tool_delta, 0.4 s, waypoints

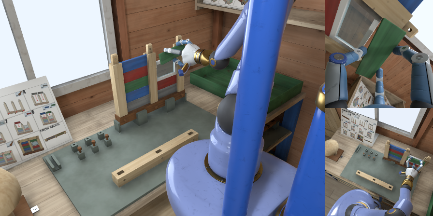R 36 414 1130, -63 14 76, -18 -98 3, 62, tips 0 -37 148, 35 21 148, -33 22 147. Base. Camera 1519, -2 53 85, 100 3 0

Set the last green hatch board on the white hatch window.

R495543520485498514485t500517495i495488498m505488498 B500500500
